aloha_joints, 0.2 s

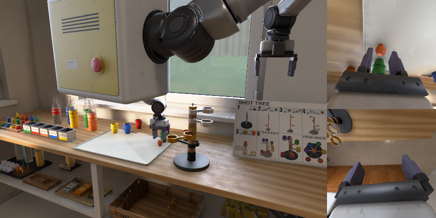R joints -21 125 15 124 114 -65 20, 398 -364 1238, 0 0 -100, 34 -94 0, 94. L joints 72 34 -116 90 72 -55 -103, 481 189 859, 0 0 -100, -20 98 0, 42. Torso joints 563. Base. Camera -432 -508 1294, 78 58 -23, 59 -81 0
[1.250, 0.585, -2.016, 1.571, 1.248, -0.967, -1.794, 0.44, -0.374, 2.188, 0.268, 2.162, 1.983, -1.132, 0.351, 1.00, 0.563, 0.000, 0.000, 0.000]

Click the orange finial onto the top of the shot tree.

[1.236, 0.576, -2.016, 1.552, 1.243, -0.958, -1.796, 0.44, -0.373, 2.188, 0.268, 2.162, 1.983, -1.133, 0.351, 1.00, 0.563, 0.000, 0.000, 0.000]
